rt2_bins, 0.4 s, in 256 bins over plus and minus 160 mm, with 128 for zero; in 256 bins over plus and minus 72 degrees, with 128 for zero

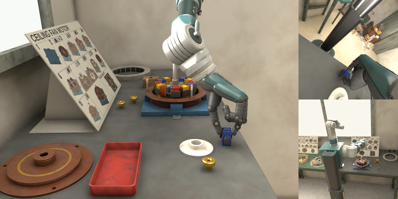R 347 94 38, 2 17 -99, -99 12 0, 8, tips 15 30 124, 15 62 125, 7 44 74, -10 40 66, -21 39 59. Base. Camera 488 688 332, 6 -94 -34, -100 -5 -4

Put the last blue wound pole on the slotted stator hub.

0 130 125 134 129 127 132 255 130 140 124 130 115 124 128 129 126 128 129 127 128 129 127 128 128 128
